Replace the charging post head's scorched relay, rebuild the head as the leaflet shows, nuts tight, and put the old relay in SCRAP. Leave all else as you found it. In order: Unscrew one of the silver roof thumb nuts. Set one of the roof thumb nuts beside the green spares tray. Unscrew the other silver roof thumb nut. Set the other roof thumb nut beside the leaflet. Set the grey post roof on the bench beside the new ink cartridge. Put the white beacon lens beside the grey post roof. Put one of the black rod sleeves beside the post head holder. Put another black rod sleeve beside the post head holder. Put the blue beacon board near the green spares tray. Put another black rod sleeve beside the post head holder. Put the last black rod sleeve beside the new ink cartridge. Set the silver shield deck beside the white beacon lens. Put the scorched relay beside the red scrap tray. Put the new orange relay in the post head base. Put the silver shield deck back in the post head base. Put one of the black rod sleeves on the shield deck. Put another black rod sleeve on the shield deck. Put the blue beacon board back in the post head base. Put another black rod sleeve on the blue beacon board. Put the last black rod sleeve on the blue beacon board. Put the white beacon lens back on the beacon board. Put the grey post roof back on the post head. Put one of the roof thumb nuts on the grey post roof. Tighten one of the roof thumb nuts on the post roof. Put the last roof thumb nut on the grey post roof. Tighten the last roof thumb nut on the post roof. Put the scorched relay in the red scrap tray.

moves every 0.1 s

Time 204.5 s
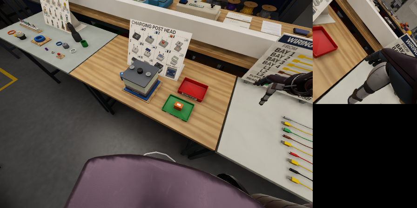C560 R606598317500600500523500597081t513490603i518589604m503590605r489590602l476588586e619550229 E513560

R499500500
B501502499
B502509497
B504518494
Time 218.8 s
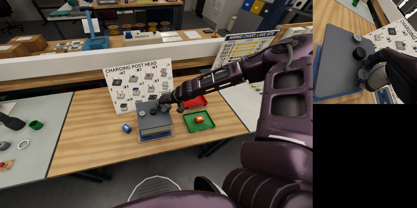C551 R511626338500600500409500541022t514522604i520556605m505558605r492535548l482534543e578538310 E487552

R499500500501486500500
R499500500501485500500
R500499500500487500500
R500499500499492500500
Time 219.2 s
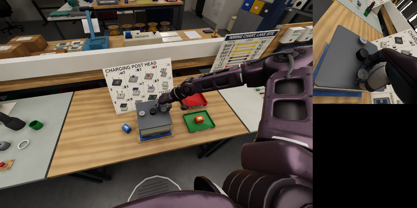C551 R510626338500600500402500520023t514522604i520556605m505558605r491536547l482535543e581545308 E487552

R499500500500497500500t498514496
hold
hold
Rt498509498i499496499m500495499
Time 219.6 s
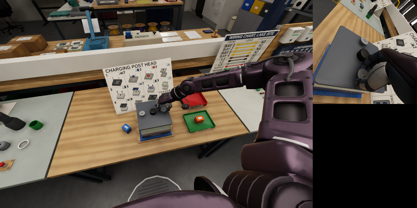C551 R511626338500600500402500517023t514522604i520556605m505558605r491536547l482535543e582546308 E487552

R499500499t500502500i500499500m500499500e504506498
Rt500498500i500502500m500501500e504507498
R500500500500502500500t500497500i500504500m500504500
R499500500500510499500t500494500i500508500m500507500r500500501l500500501e499494500
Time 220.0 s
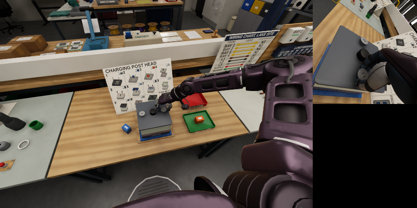C551 R511626338499600500402499519027t515520604i520558605m505560605r491536547l482535543e583548308 E487552

R499499499500518499500t499492500i500509500m500508500r500500503l500500502e498489500
R498499497500522500500t499494500m500504500r500499503l500499502e504500497
R498499497500523501500i500502500r500498506l501498505e512516493
R498500498500528500500t499499500r500499504l500499503
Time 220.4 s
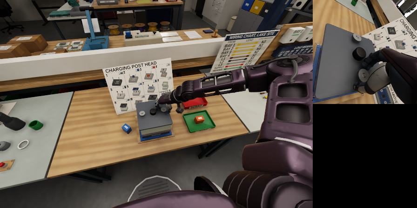C551 R510626337500600500409500542041t514513605i520567605m505566605r491535550l481534545e585548306 E487552

R499500499500540499500t499500500l500500502
R499498505501543500500r500500502l500500501e502536497
R498497515502527501500l501500501
R499499519
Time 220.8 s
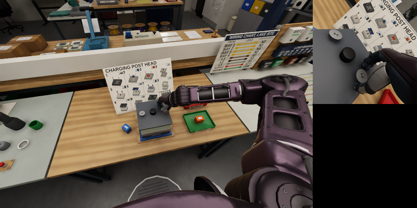C551 R510625339500600500443500582041t513513605i520566606m505566605r491534554l481533548e586560306 E487552

R498499518500501500500r500500501l501500501
R495499514t500505500l500500501
R491499510t500509500l500500501
R487499507t502511500l500500501
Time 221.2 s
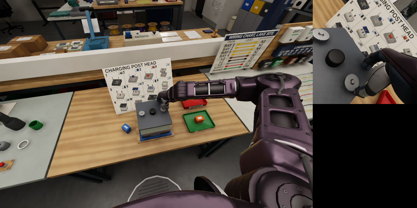C551 R509625346500600500446500584048t509505604i520566606m505566605r491534555l482533549e583560308 E487552

R485499502t505512500
R485500496t508510500
R486499491t511508500
R490499486t513503500
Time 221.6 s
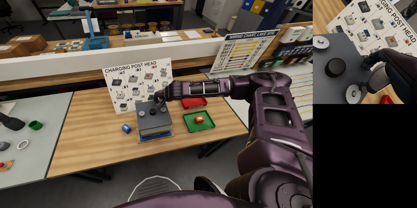C551 R504625346500600500446500584033t510521604i520566606m505566605r491534555l482533550e579560309 E487552

R497500485t509498500
R502500487t503495501
R506500490t498494501
R509500493t495493501
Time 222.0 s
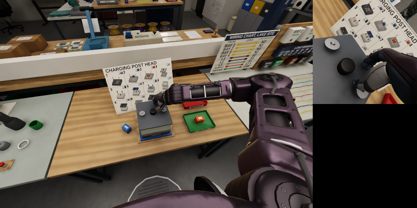C551 R505625341500600500446500584035t519518604i520566606m505566605r491534555l482533550e581561309 E487552

R511500497t494494501
R513500501t492493500
R512500507t490495500
R508500512t489498499
